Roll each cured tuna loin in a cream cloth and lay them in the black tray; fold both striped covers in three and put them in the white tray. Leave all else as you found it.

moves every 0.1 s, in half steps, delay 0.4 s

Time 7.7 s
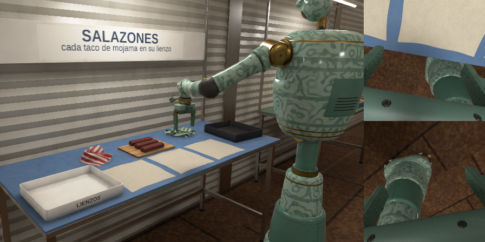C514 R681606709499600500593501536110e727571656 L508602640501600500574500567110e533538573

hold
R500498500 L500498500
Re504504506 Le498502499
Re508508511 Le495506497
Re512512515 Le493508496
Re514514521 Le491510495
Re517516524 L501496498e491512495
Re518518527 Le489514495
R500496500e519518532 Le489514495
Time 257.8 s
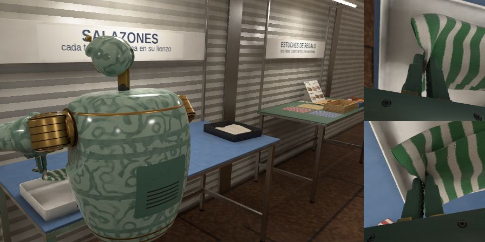C514 R393629584496600496428494431005e462604581 L357630550505600505572494569008e337573477

R504538502 L501538498
R502536501 L499536497
R503534499 L499534497
R502530501 L498530499
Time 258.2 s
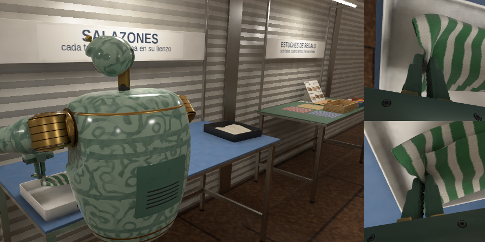C514 R392636583496600496428495431005e461608577 L356636549504600504572495569008e337577476

R502526501503500499500 L500526500499500502500
R502520501504500497500 L498520499496500503500
R502518501505500496500 L499518497495500504500
R502516501e495506484 L501516498497500505500
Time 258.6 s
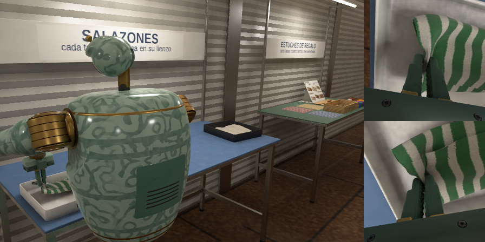C514 R392644583496600496428495431005e462612572 L356645549504600504572495569008e339581476

R503514499504500497500 L499514497497500505500
R503512499505500496500 L498510499
L500506500497500501500
hold
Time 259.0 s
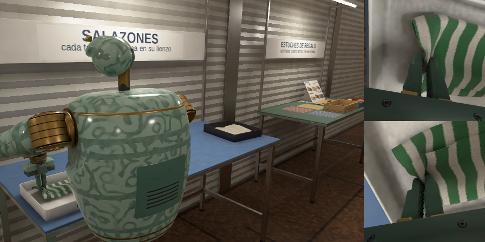C514 R392649584498600498428497431005e462614569 L356650549502600502572497569008e340583477

L501498498499500502500
hold
hold
hold
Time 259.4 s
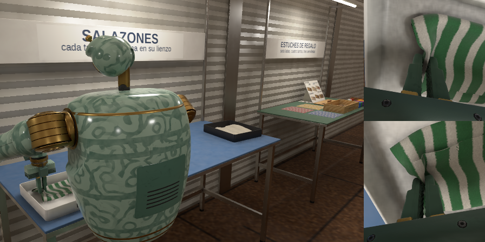C514 R392651584500600500428500431005e461615567 L356652549501600500572499569008e341584478

R504500505500500500510 L496500495500500500506
R510500507500500500523 L493500492500500500520
R510498507 L493498492
R508498506500500500514 L493498492500500500514
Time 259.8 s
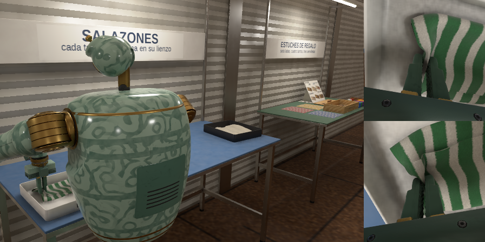C514 R392651584500600500428500431005e461614567 L356652548500600500572500569008e341584478

R508498506 L493498492
R508500506 L493500492
R506500505
hold
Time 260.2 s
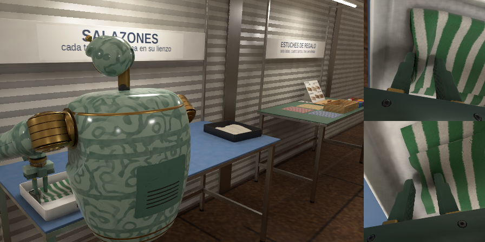C514 R394651585500600500428500431028e462615568 L355652547500600500572500569028e340584477

hold
L501498498
hold
hold
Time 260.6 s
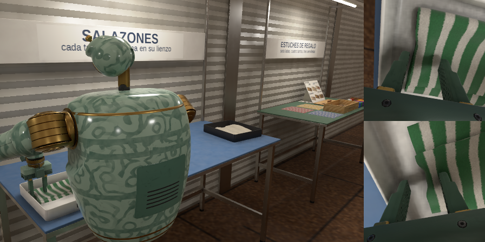C514 R395651586500600500428500431042e464615569 L353652546500600500572500569042e340584475

R501498498
hold
R501498498
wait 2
R501488498 L500488500
R501476498 L500476500
R501470498 L501470498
R503468499 L503468499
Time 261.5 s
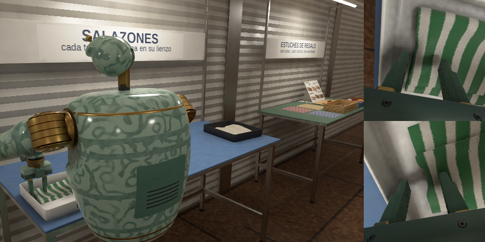C514 R395651586500600500428500431042e464615569 L353652546500600500572500569042e340584475

R502464501 L503464499
R500462500 L503462499
R494458499 L508460497
R488458501 L514456498
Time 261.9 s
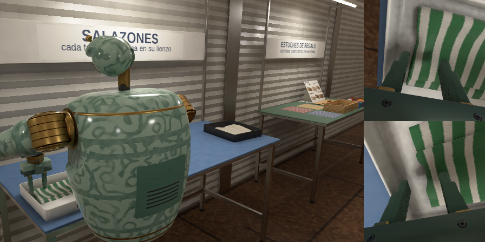C514 R395646586500600500428500431042e464614571 L353647546500600500572500569042e339582475

R479452502 L523454498
R470450505 L531450500
R461446505 L538446500
R462448503 L541448499
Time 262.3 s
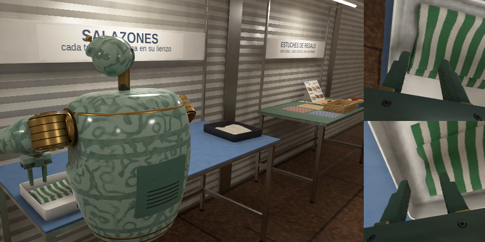C514 R395638586500600500428500431042e463610576 L354639546500600500572500569042e337577475

R475466501 L528468499
hold
R500498500
hold
